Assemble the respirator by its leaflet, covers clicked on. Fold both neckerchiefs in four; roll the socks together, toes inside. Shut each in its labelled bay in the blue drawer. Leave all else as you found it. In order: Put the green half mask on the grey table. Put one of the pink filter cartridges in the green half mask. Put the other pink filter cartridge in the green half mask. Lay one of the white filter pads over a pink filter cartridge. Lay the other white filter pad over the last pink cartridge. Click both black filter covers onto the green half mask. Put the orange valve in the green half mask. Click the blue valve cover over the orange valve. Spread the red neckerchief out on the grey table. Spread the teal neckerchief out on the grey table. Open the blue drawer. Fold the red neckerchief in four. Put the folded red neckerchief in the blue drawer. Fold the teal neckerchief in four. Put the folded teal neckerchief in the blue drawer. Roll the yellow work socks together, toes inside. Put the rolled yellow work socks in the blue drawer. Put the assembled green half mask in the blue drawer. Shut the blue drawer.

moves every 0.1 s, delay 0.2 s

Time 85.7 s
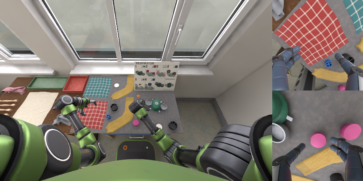C557 R506706331500600500452500412066t500458645i512541647m488541646e551656248 L403687327500600500571500570093t500556645i512446646m488446646e441656249 E500557

R500512499
R500508499
hold
hold
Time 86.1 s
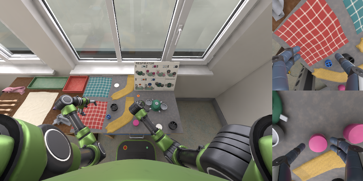C557 R506710330500600500452500412066t500458645i512541647m488541646e551656247 L403687327500600500571500570093t500556645i512446646m488446646e441656249 E500557

R501500500
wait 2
Rt500504500i500496500m500496500
Rt500512500i500488500m500488500
Rt500512500i500488500m500488500
